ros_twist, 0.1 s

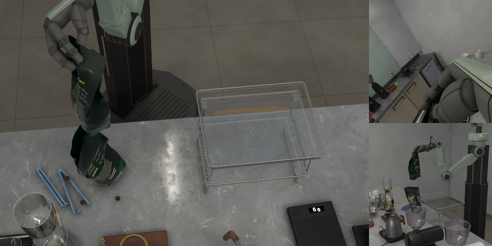R 345 -596 612, 77 -47 -42, -52 -86 0, 0, tips 7 54 145, 29 52 147, 5 71 154, -17 62 145. Camera 937 -1002 1483, -30 42 -86, 78 62 4

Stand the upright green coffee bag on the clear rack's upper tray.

twist: {linear: {x: 0.038, y: 0.038, z: 0.000}, angular: {x: 0.00, y: 0.00, z: 0.00}}
gripper: {position: 0.000}
thumb: {thumb_x: -0.001, thumb_y: -0.020, thumb_z: 0.015}
index: {index_x: 0.000, index_y: 0.010, index_z: 0.005}
middle: {middle_x: 0.004, middle_y: 0.010, middle_z: 0.005}
ring: {ring_x: 0.000, ring_y: 0.000, ring_z: 0.000}
